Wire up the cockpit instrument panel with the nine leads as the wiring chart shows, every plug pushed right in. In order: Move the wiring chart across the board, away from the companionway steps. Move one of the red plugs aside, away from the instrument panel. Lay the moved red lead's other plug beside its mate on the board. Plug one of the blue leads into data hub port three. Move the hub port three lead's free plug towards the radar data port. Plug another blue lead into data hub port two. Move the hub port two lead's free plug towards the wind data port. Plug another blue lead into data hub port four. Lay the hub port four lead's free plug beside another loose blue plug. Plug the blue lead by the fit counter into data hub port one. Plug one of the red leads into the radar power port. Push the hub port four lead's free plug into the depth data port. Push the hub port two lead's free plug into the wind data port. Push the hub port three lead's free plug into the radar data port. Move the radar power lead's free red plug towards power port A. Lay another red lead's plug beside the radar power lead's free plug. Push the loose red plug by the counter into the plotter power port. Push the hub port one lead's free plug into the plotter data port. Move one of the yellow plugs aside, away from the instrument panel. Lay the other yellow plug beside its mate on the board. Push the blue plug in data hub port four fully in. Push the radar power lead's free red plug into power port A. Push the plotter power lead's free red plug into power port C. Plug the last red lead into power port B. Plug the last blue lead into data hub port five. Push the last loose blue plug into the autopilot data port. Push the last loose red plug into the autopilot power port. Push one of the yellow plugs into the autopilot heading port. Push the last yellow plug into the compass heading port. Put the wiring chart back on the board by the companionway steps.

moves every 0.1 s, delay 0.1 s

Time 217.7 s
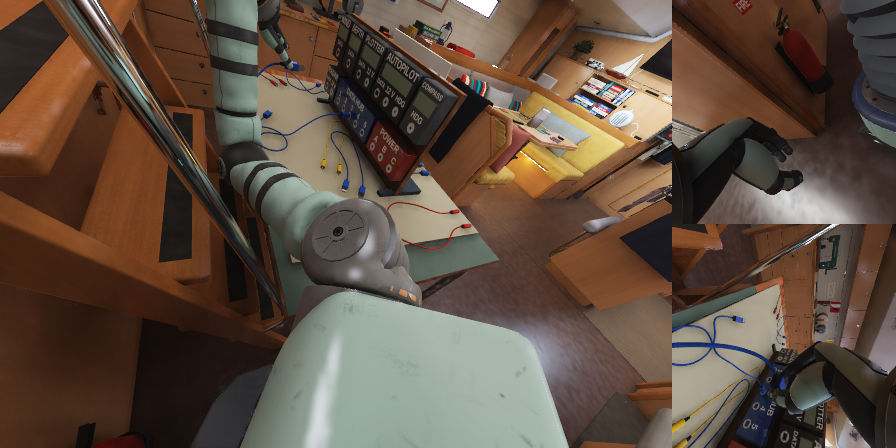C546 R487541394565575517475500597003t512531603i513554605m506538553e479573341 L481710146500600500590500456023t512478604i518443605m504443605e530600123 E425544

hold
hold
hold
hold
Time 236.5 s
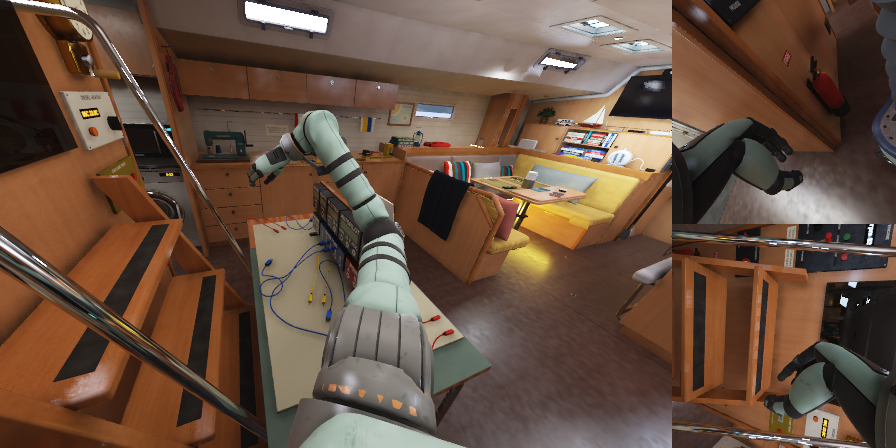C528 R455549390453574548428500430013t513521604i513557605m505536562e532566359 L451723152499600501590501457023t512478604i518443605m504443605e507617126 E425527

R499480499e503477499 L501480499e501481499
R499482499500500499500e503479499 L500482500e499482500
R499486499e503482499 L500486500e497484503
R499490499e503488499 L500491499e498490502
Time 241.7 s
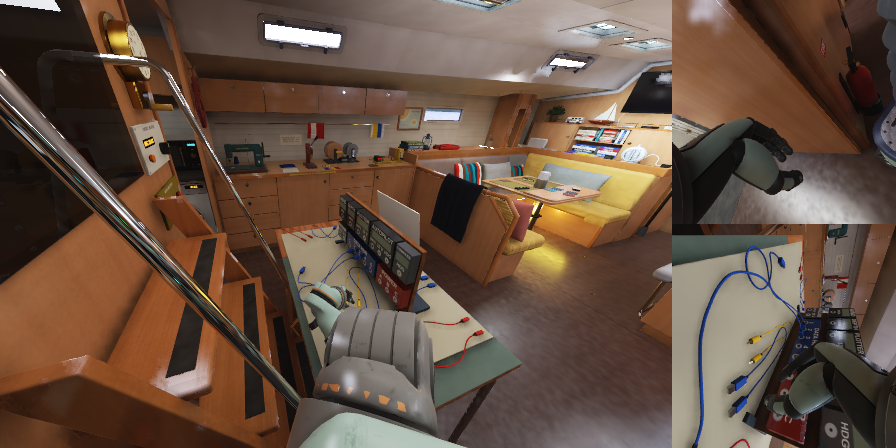C528 R521643376566575506491499600013t513521604i513557605m505536562e530633293 L447725153500600501591500458023t512478604i518443605m504443605e502619127 E425527

R537513464499522499500e508498473
R534515468499520499500e517495480
R528518473499517499500e521494485
R519521482499512500500e520494491
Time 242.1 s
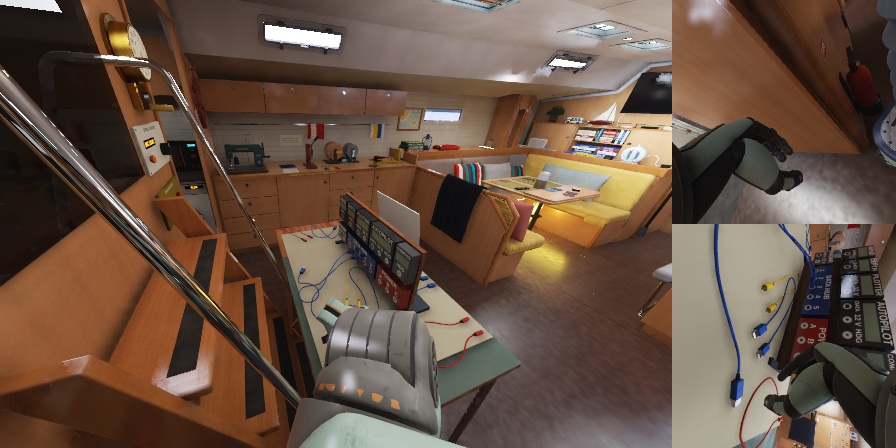C528 R535649362565575488519499598013t513521604i513557605m505536562e534632281 L447726153500600501591500458023t512478604i518443605m504443605e502619128 E425527

R510522490499507500500e516495496
R504518496e511496500
R501513500e508497502
R499506501e504498502
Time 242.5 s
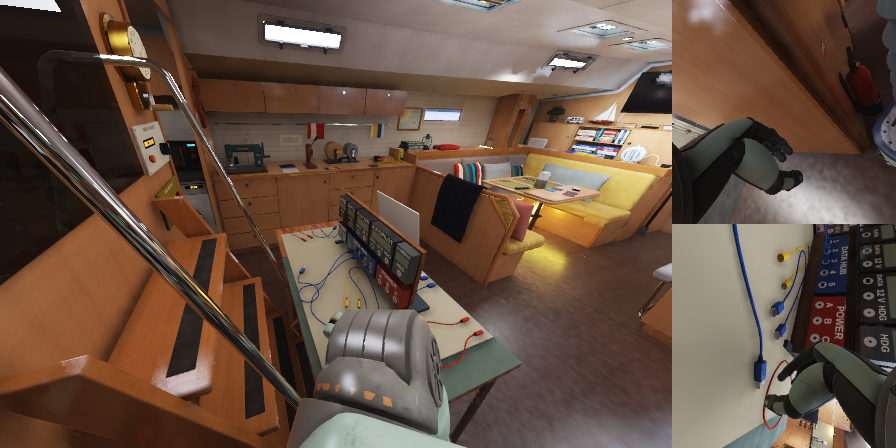C528 R541658356564574479531500595013t513521604i513557605m505536562e541630278 L447725153500600501591500458023t512478604i518443605m504443605e502619128 E425527

hold
R499499500
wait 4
R498499501
R497500502
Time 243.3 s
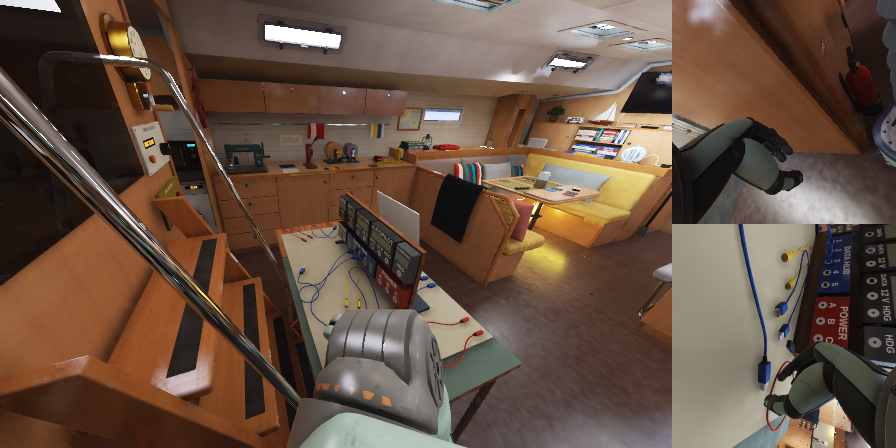C528 R541660356564574479531500595013t513521604i513557605m505536562e542630279 L447726153500600501591500458023t512478604i518443605m504443605e502619128 E425527

hold
R499499501
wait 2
R501499503500505500500
R502499506500510500500
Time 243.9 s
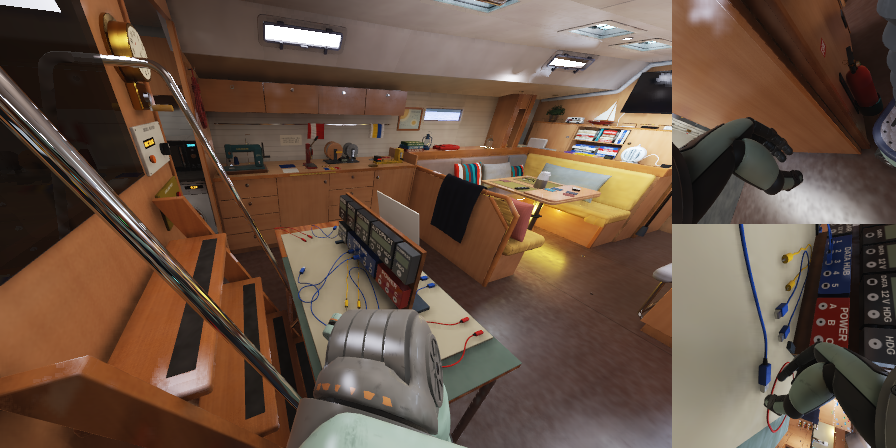C528 R541660357564574479531500595013t513521604i513557605m505536562e541630279 L447726153500600501591500457023t512478604i518443605m504443605e502619128 E425527

R504498511500516500500
R506498513500520500500
R505499511500518499500
R503499508500512499500
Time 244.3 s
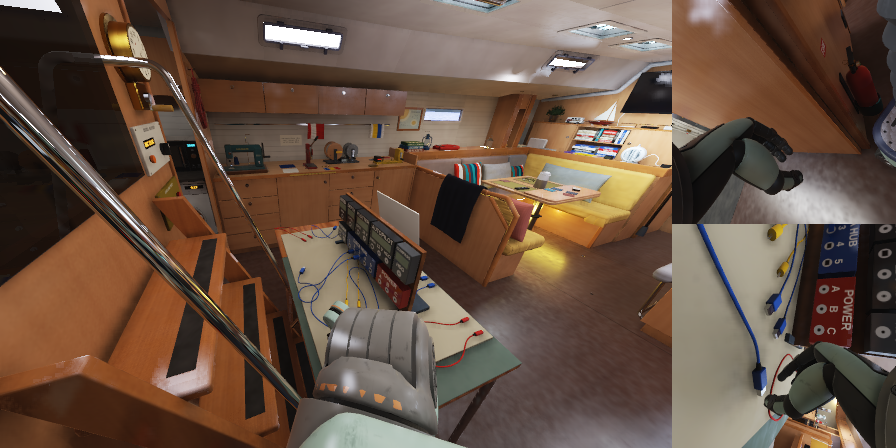C528 R543660360557575465552500586013t513521604i513557605m505536562e531633287 L447726153500600501591500457023t512478604i518443605m504443605e502619128 E425527

R501498504500506500500
hold
hold
hold
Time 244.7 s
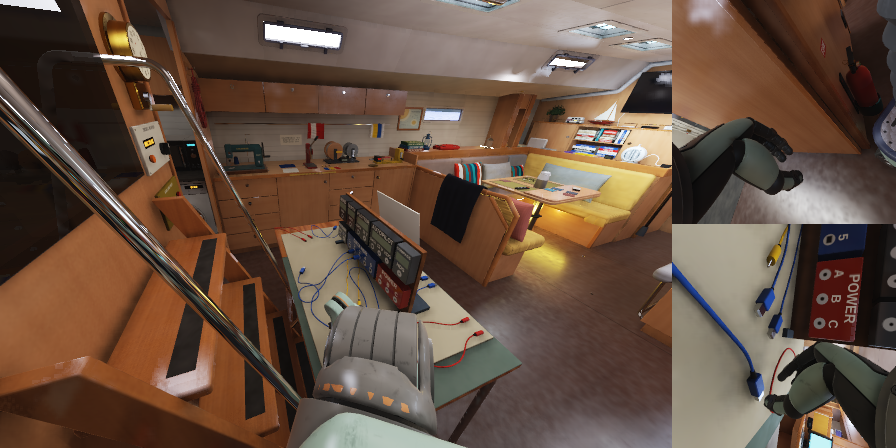C528 R543660362552575459561501579013t513521604i513557605m505536562e526634291 L447725153500600501591500457023t512478604i518443605m504443605e502619127 E425527

hold
R499504500
R499509500
R498512499500499499500
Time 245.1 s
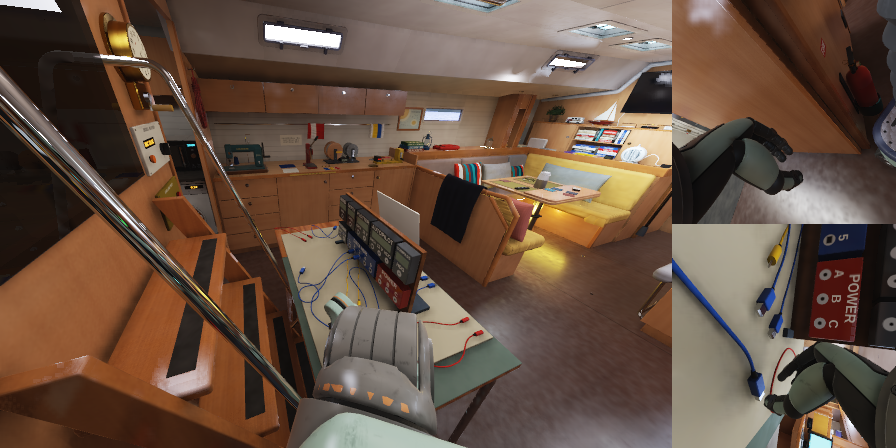C528 R543661362553575459561500579013t513521604i513557605m505536562e526634291 L447726153500600501591500458023t512478604i518443605m504443605e502619128 E425527

R498512499e506499499
R499510500
R500507500
hold
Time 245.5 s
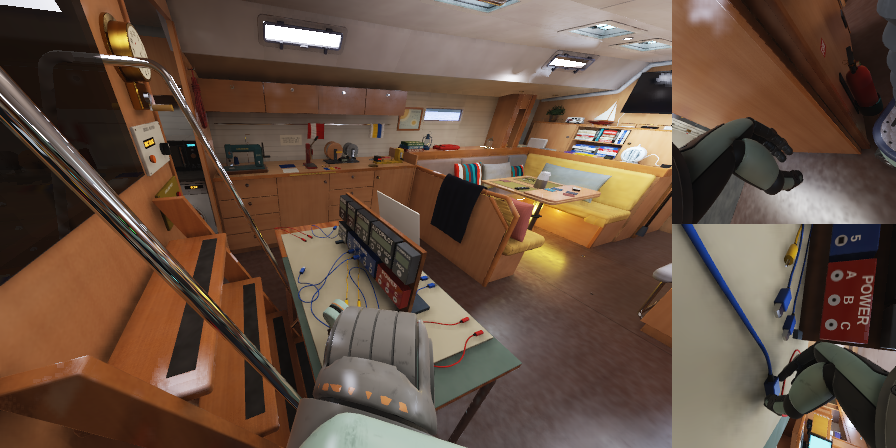C528 R543666362554574459560500580013t513521604i513557605m505536562e528634291 L447726153500600501591500458023t512478604i518443605m504443605e502619128 E425527

R499500500
Rt500502500i500498500
Rt500505500i500496500
hold
Ri500495500
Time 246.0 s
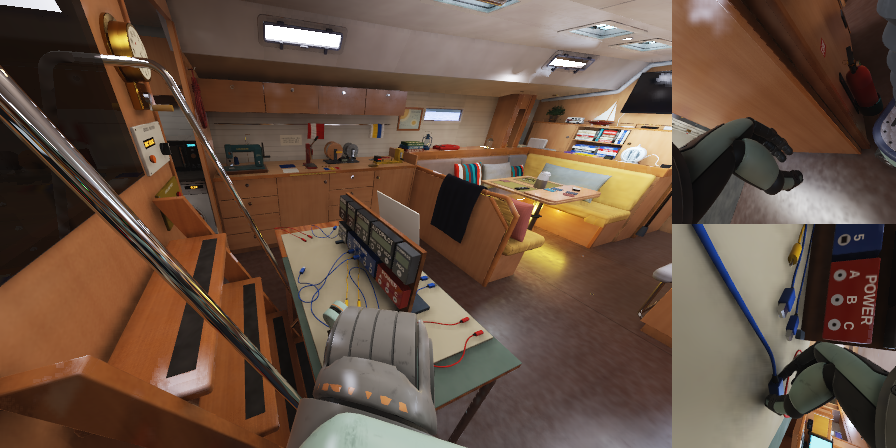C528 R543667362554574460560500580012t512522604i513557605m505536562e528634291 L447726153500600501591500457023t512478604i518443605m504443605e502619128 E425527

Rt500504500i500494500
Rt501504500i501494500
Rt501504500i501493499
Rt500499500i501491499
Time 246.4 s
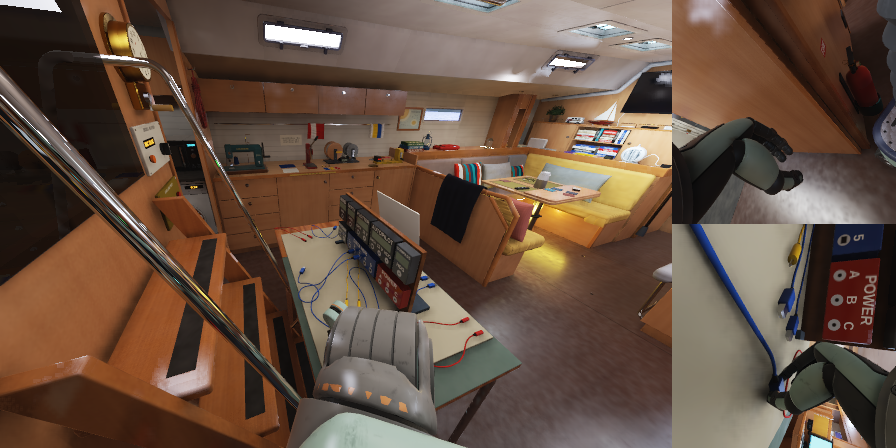C528 R543667362554574460560500580006t512527604i512554606m505536562e528634290 L447726153500600501591500457023t512478604i518443605m504443605e502619128 E425527

Rt501505498i502491497
Rt501511496i502486495m500500498
Rt502518494i503482493m500500497
Rt502516494
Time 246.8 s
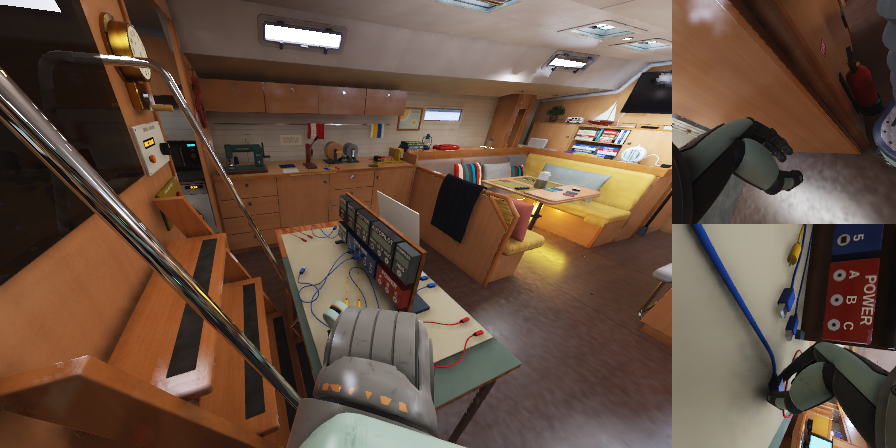C528 R543667362554574460560500580005t513527604i513552606m505536562e528634290 L447726153500600501591500458023t512478604i518443605m504443605e502619128 E425527

Rm500500497
Rm500500497
Rt501515495
hold
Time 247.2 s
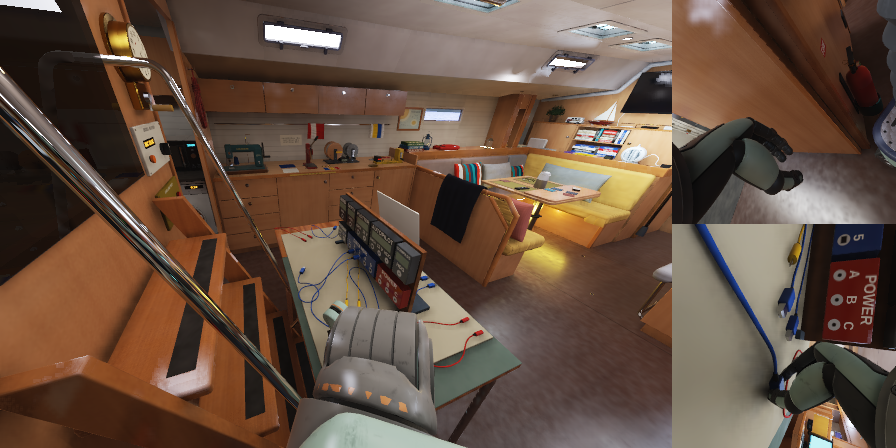C528 R543667362554574460560500580003t513529604i513552606m505537558e528634291 L447726153500600501591500457023t512478604i518443605m504443605e502619128 E425527

R499497500i503482493m500500497
R499493500
R500488500t501510497i502487496
R500484500t500506498i501492497m500500498
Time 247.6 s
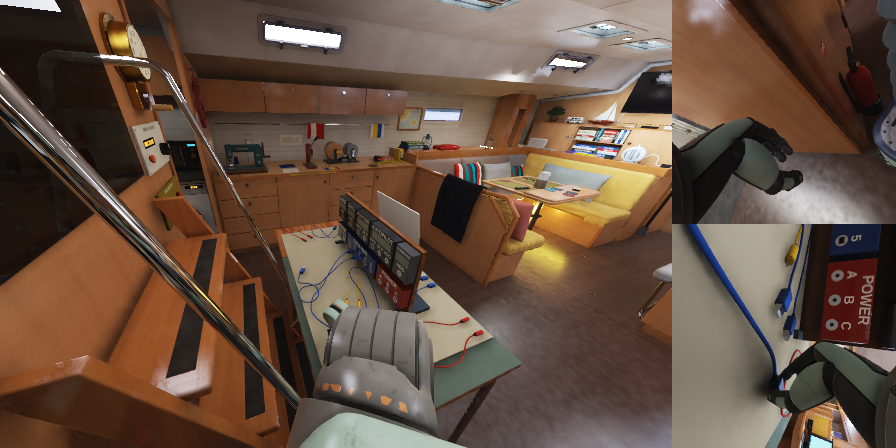C528 R543665362553574460560500580003t513528604i513551606m505537555e527634290 L447726153500600501591500457023t512478604i518443605m504443605e502619128 E425527

R500484500500500500500m500501498
R499486500t501508498i502491497
R499491500t501508498i501492498
hold
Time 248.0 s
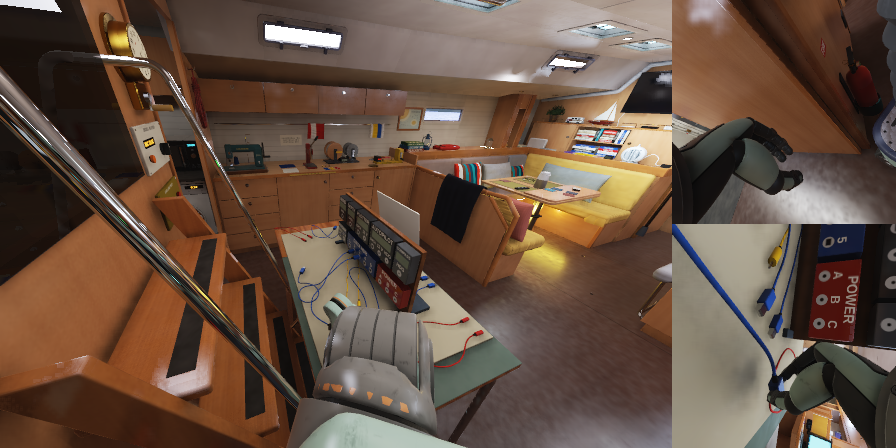C528 R543659362553574460560500580005t513527604i513551605m505538553e526634290 L447726153500600501591500458023t512478604i518443605m504443605e502619128 E425527

hold
hold
R495498506500498500500
R491496514500495500500
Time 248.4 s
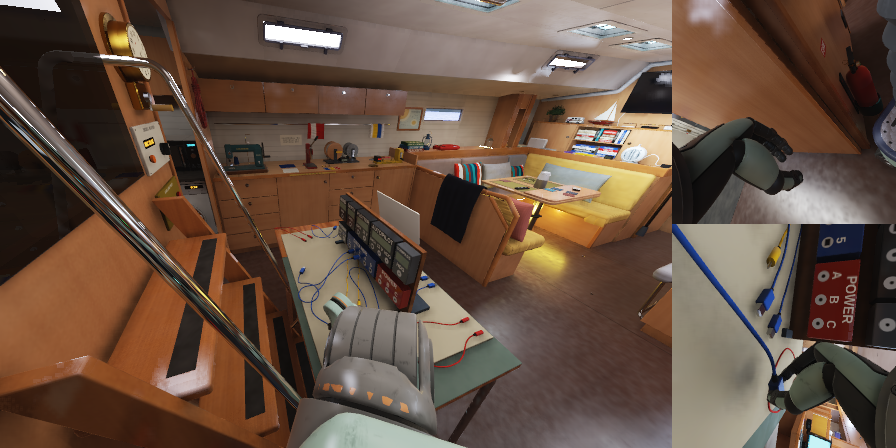C528 R543659362554574460560500580005t513527604i513551606m505538553e526634290 L447726153500600501591500457023t512478604i518443605m504443605e502619128 E425527

R485494524500490500500
R479493532500487500500e505496525
R475491537500485500500
R474490540500484500500t501510497i502489497
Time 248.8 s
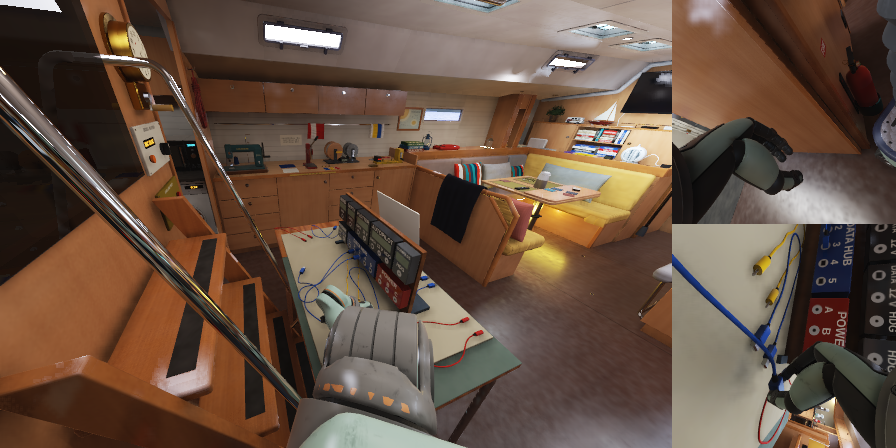C528 R536657374559574468547500588005t513527604i513551606m505538553e527633298 L447725153500600501591500457023t512478604i518443605m504443605e502619128 E425527

R473490542500484500500t501512496i502488496
R473490542501483500500t501514496i502486495
R473490541501483501500t502515495i503485494
R474491540500483501500t502517494i503484494e504484533
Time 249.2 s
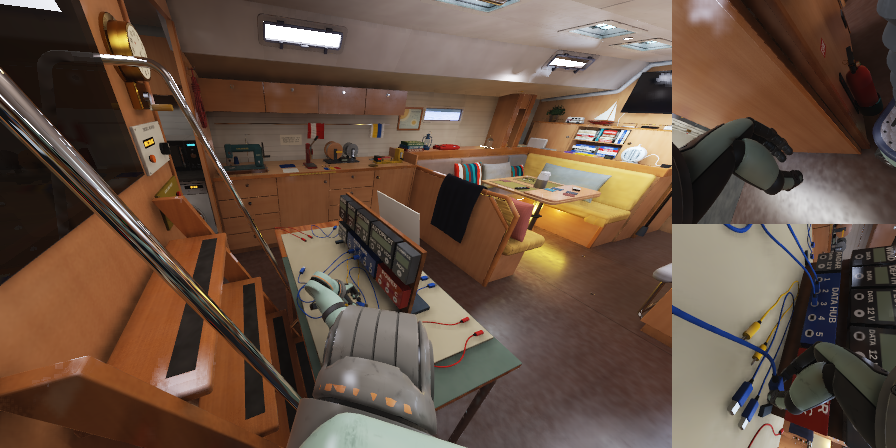C528 R526653391565573482527500596004t513527604i513551606m505538553e527629312 L447725153500600501591500457023t512478604i518443605m504443605e502619127 E425527

R474490541500483501500
R474490541501483501500
R475491539501483501500
R478491534501485501500
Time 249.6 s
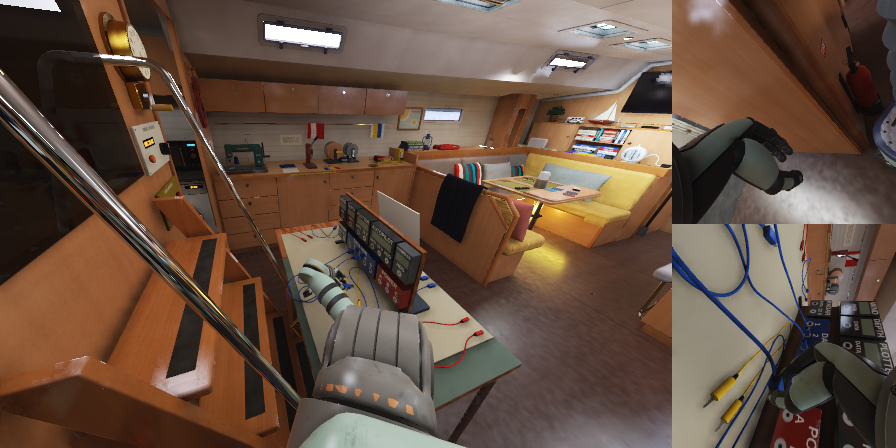C528 R513650411568573500499500600004t513528604i514551606m505538553e527622327 L447725153500600501591500457023t512478604i518443605m504443605e502619127 E425527

R483492526500489501500
R489494517500492501500
R494497508
Rt502514495i501486495
